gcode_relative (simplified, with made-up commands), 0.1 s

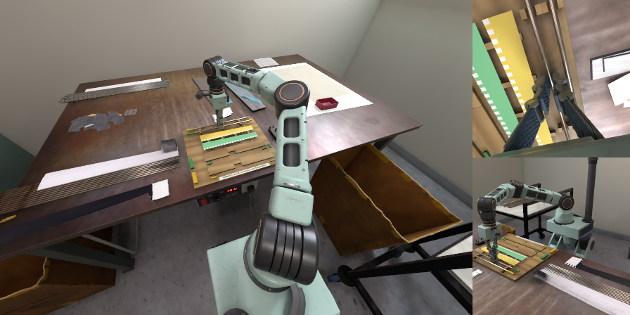R 651 -14 844, 0 0 -100, 100 3 0, 8. Base. Head -18 50. Camera -7 111 1367, 61 -20 -77, -31 -95 0

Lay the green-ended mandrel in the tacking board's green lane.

G91 G1 X-1.2 Y-0.6 Z13.9 A0.0 B0.0 C0.0 S0.0
